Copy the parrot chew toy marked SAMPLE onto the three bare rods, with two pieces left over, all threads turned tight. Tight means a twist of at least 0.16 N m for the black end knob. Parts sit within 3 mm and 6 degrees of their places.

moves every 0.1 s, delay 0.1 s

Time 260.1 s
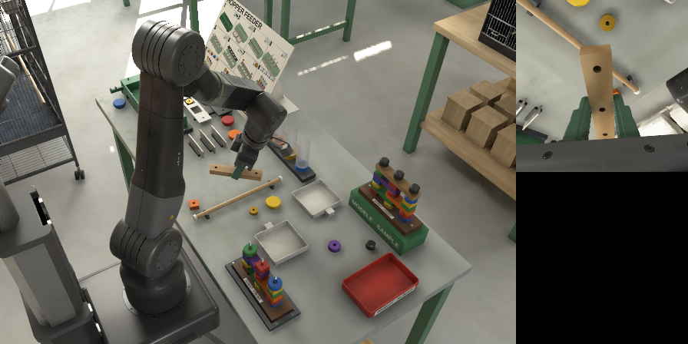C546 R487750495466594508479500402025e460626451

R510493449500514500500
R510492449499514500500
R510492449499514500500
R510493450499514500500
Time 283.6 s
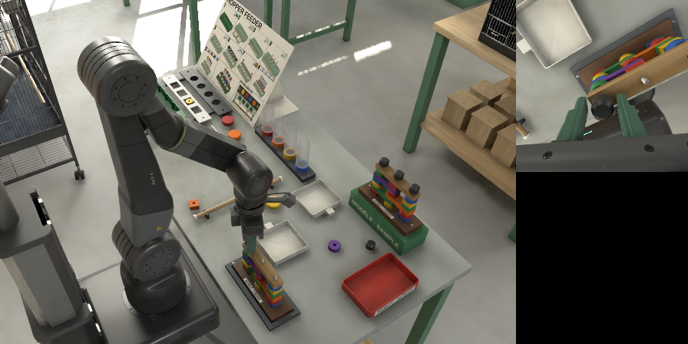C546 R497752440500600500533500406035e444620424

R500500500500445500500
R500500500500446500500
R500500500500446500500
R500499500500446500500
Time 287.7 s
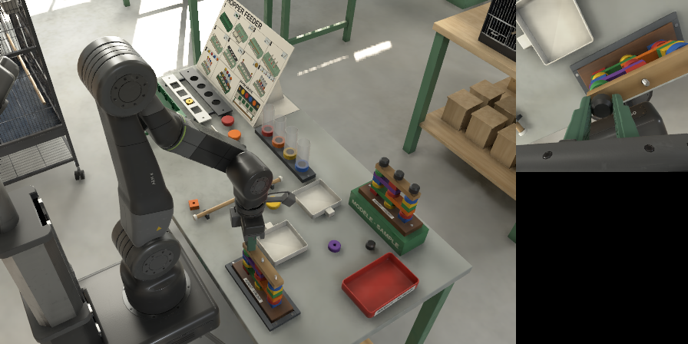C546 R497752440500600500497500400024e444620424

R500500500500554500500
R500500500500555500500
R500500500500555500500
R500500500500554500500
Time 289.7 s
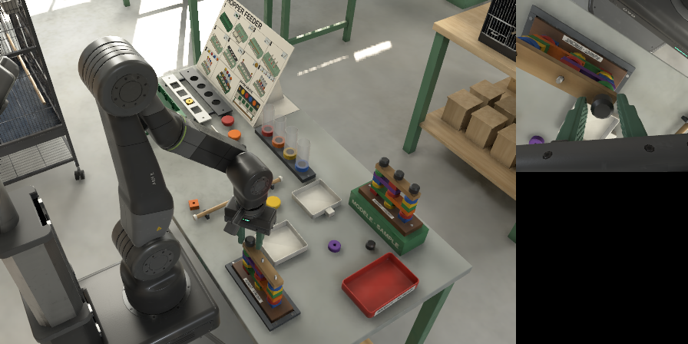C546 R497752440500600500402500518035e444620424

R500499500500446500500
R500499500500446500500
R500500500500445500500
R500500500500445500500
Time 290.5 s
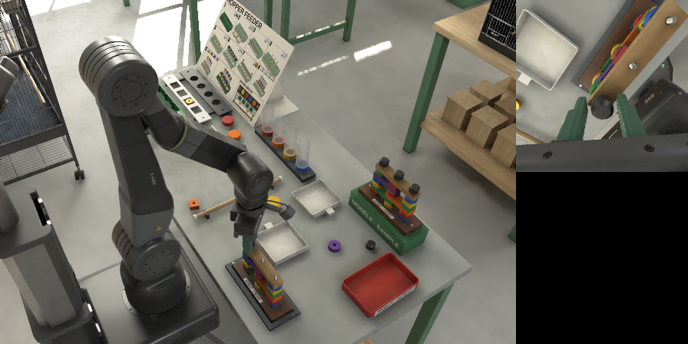C546 R497752440500600500482500402035e444620424

R499500500500445500500
R500500500500445500500
R500500500500446500500
R500500500500446500500
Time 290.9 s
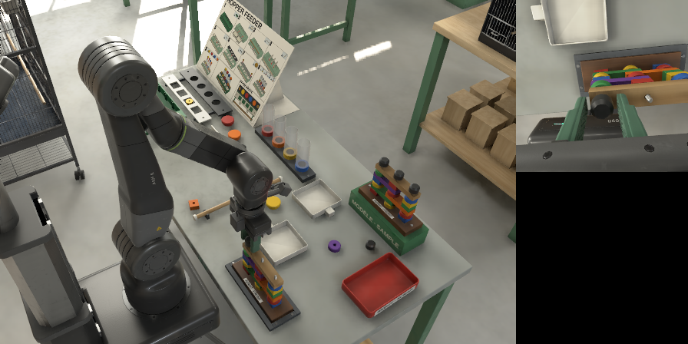C546 R497752440500600500561500421035e444620424

R500500500500446500500
R500499500500446500500
R500499500500445500500
R500500500500445500500
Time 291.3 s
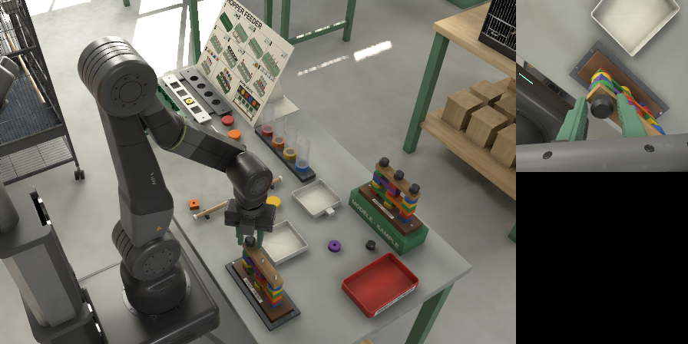C546 R497752440500600500600500502035e444620424

R500500500500446500500
R500500500500446500500
R500500500500446500500
R500500500500447500500
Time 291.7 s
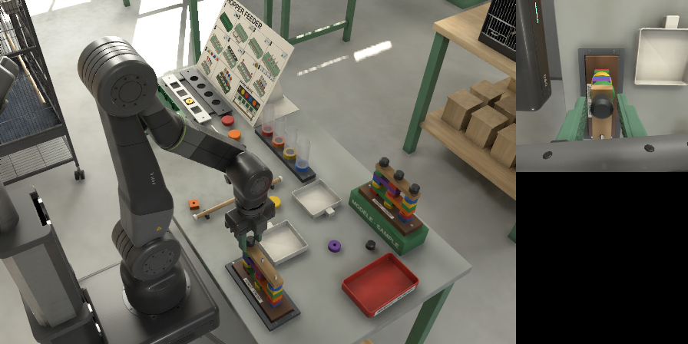C546 R497752440500600500566500575035e444620424

R500500500500456500500
R500500500500468500500
R500500500500483500500
hold
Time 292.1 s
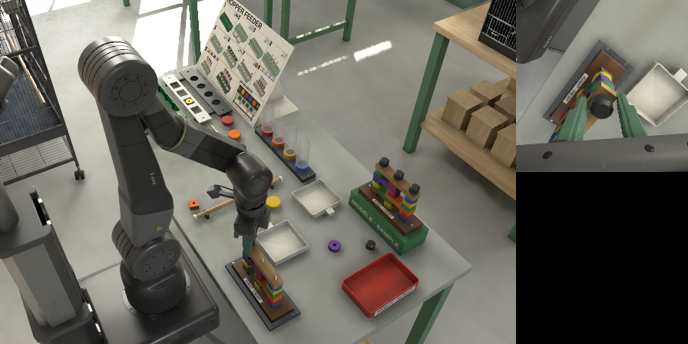C546 R497752440500600500521500598035e444620424

hold
R500500500501500500465
hold
hold
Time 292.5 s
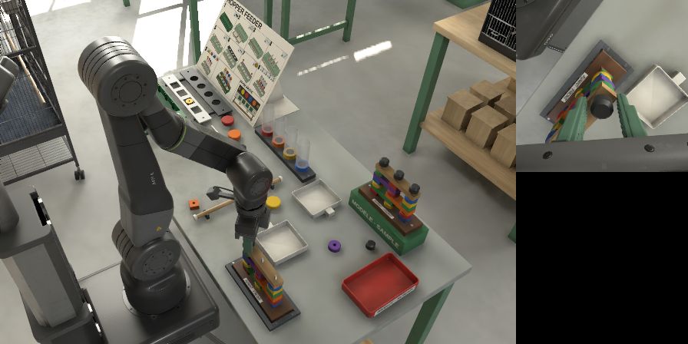C546 R497752440500600500521500598027e444620424

hold
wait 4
R499500501
hold
hold
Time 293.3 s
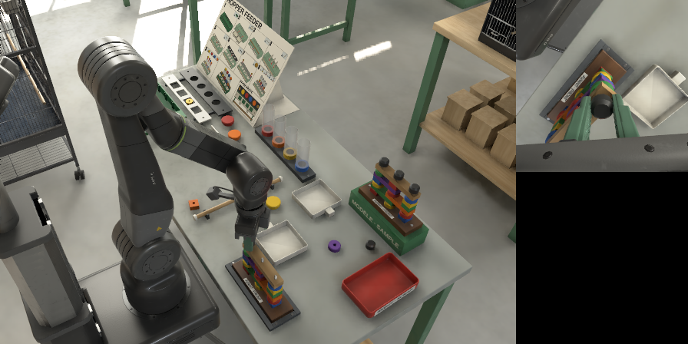C546 R497752440500600500521500598024e444620424

hold
R499500501500524500500
R499500501500547500500
R499500501500554501500
R500500501500555501500
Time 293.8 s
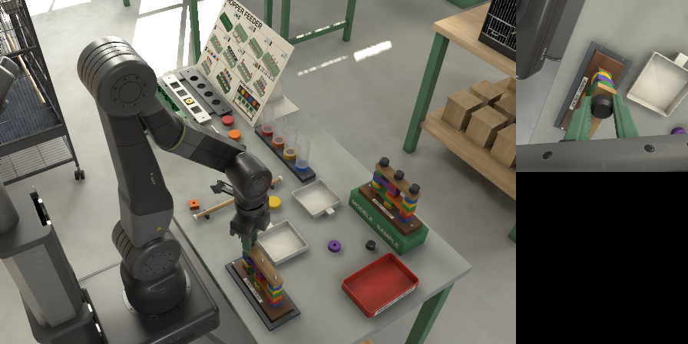C546 R497752440500600500553500585024e444620424

R499500501500555501500
R499500501500555500500
R499500501500555500500
R499500501500555501500
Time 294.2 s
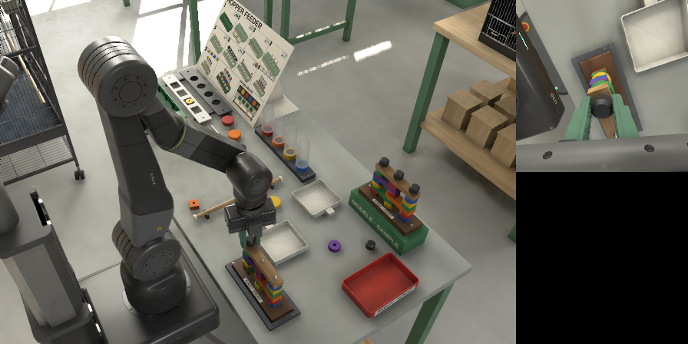C546 R497752440501600500600499508024e444620424

R499500501500555501500
R499500501501556500500
R499500501501556500500
R500500501501555501500
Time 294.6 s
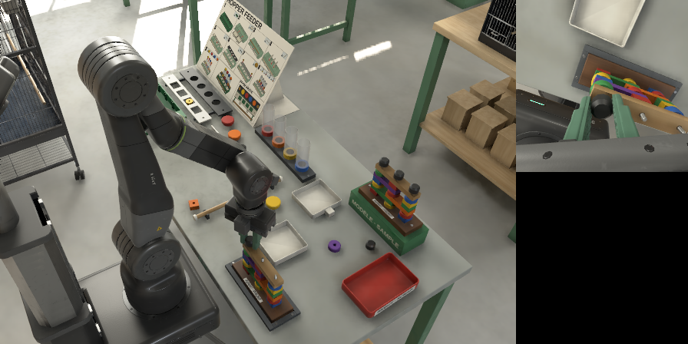C546 R497752440501600500572499431024e444620424

R500500501501555501500
R499500501500555500500
R499500501500555500500
R500500501501555500500
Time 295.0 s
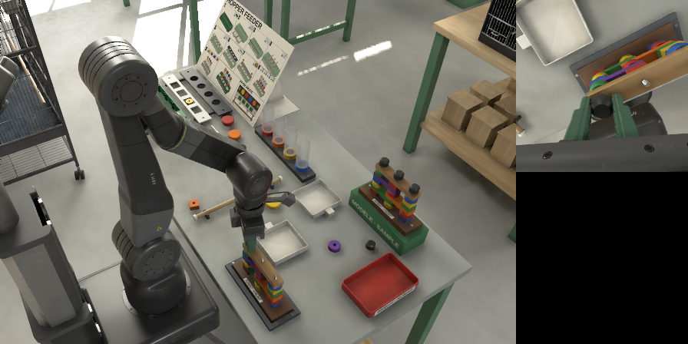C546 R497753440500600499497499400024e444620424

R500500501501555500500
R500500501500555500500
R500500501500554500500
R500500501501554500500
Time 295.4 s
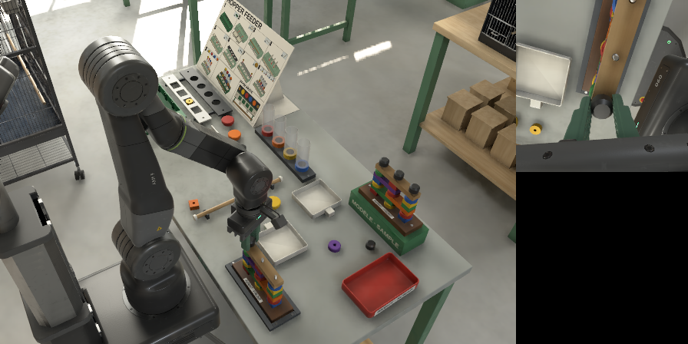C546 R497753440500600499431500428024e444620424

R499500501500555500500
R499500501500555500500
R500500501500555500500
R500501501500553500500
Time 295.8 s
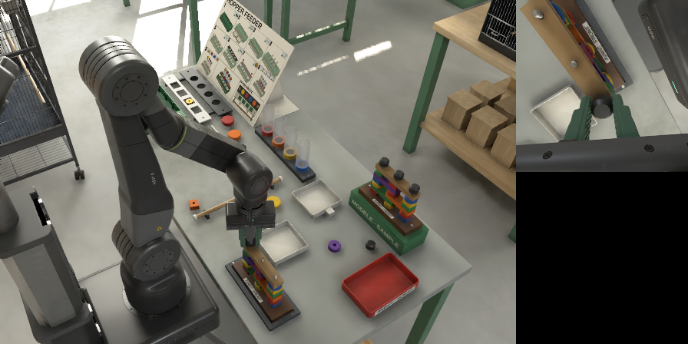C546 R497753440500600500400500503024e444620424

R499500501500543500500
R499500501500532500511
R500500501500517500500
R500500501500505500500
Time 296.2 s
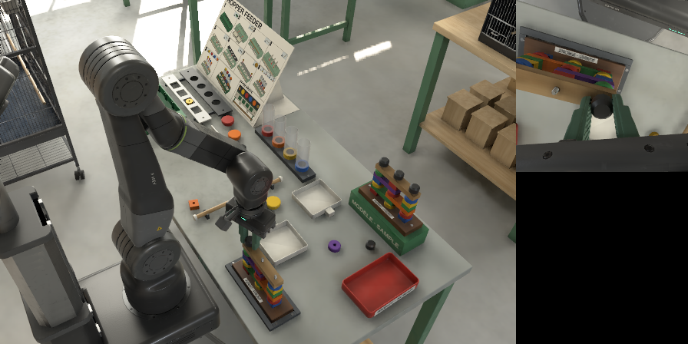C546 R497753440500600500425500566024e444620424

hold
hold
hold
hold
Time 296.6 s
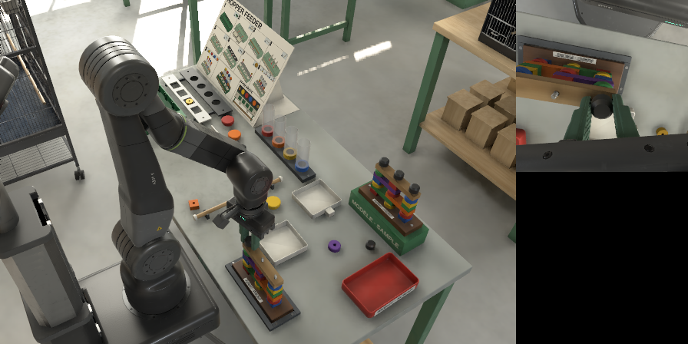C546 R497753440500600500426500567024e444620424

hold
R499500500500496500500
R499500499500477500500
R500500500501457500500
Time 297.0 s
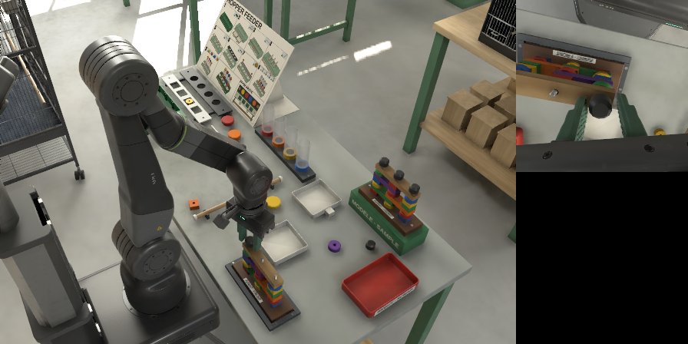C546 R497753440500600500421500562035e444620424

R500500500501449500500
R500500500500447500500
R500500500500446500500
R500500500500446500500
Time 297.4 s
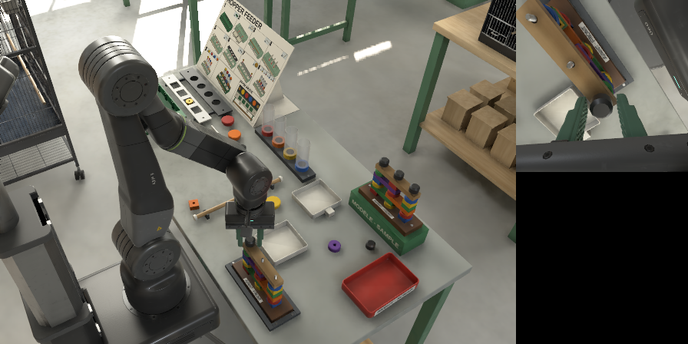C546 R497753440500600500402500478035e444620424

R500500500500447500500
R500500500500447500500
R500500500500447500500
R500500500500447500500
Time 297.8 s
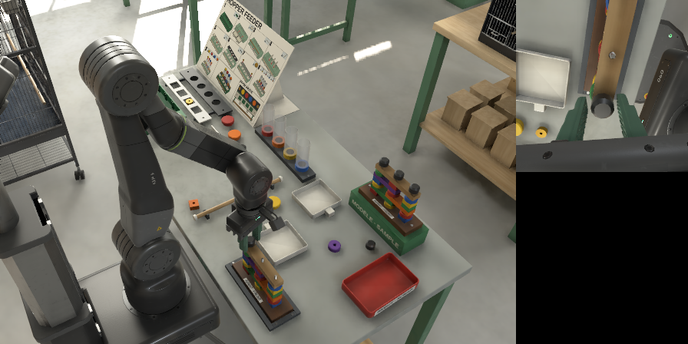C546 R497753440500600500449500414035e444620424

R500500500500446500500
R500500500500446500500
R500500500500447500500
R500500500500447500500
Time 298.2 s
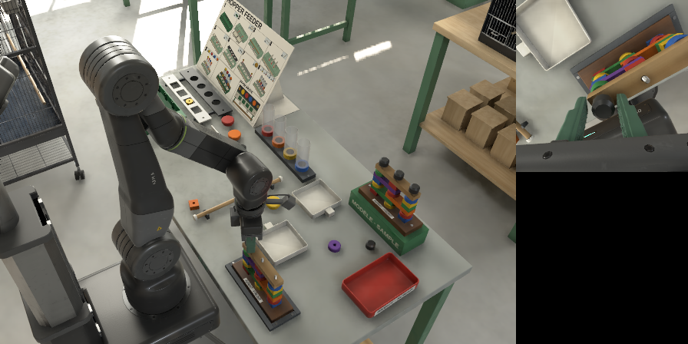C546 R497753440500600500529500404035e444620424

R500500500500447500500
R500499500500447500500
R500499500500446500500
R500500500500446500500
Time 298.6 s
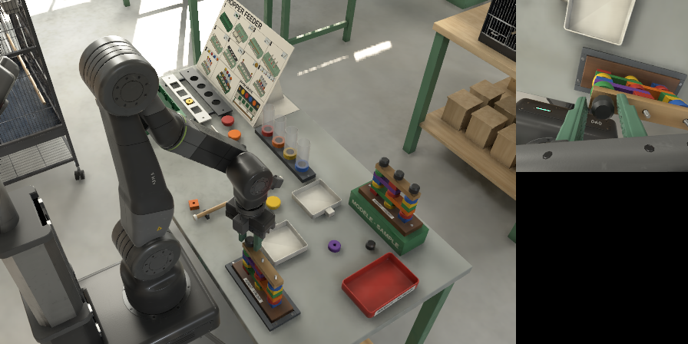C546 R497753440500600500584500446035e444620424

R500500500500447500500
R500500500500447500500
R500500500500447500500
R500500500500449500500
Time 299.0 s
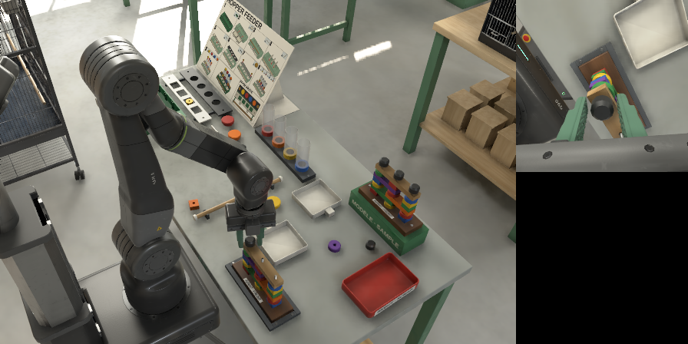C546 R497753440499600500594501535035e444620424

R500500500500458500500
R500500500500470500500
R500500500500484500500
hold
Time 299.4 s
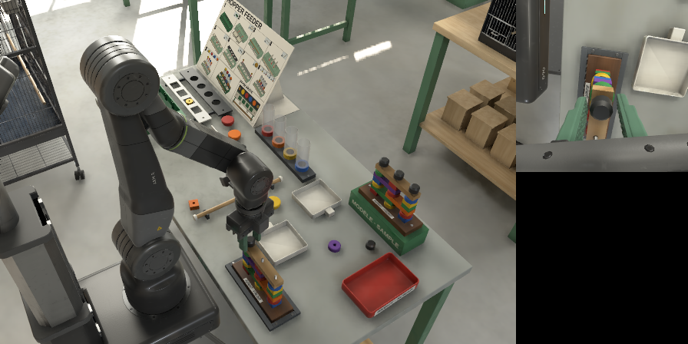C546 R497753440499600500568501573035e445620424

hold
R500500500500501500465
hold
hold
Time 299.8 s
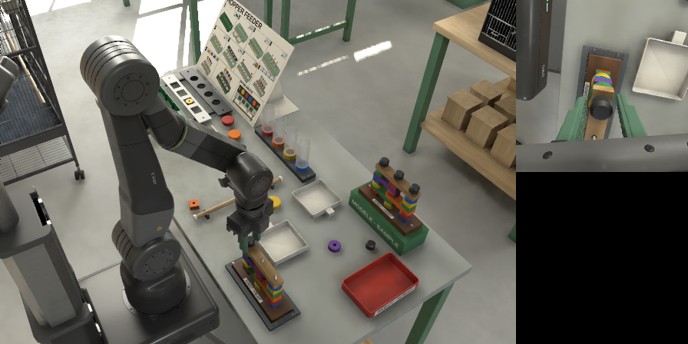C546 R497753440499600500567501574035e445620424

hold
hold
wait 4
R500500500500522500500
R500500500500545499500
